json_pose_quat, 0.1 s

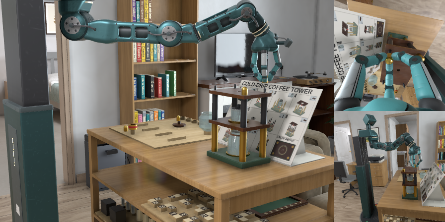R 585 -441 1132, 4 -2 -100, -93 36 -4, 13, tips 0 -15 151, 13 7 151, -13 7 151. Base. Camera -503 -1444 1273, 55 82 -18, 83 -56 -1
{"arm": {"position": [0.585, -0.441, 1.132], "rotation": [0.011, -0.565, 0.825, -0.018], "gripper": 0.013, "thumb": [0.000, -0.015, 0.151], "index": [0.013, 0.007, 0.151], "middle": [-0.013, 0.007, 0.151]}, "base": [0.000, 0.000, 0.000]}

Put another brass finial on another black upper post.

{"arm": {"position": [0.585, -0.441, 1.124], "rotation": [0.018, -0.565, 0.825, -0.015], "gripper": 0.000, "thumb": [0.000, -0.001, 0.144], "index": [-0.006, -0.003, 0.139], "middle": [0.006, -0.004, 0.139]}}
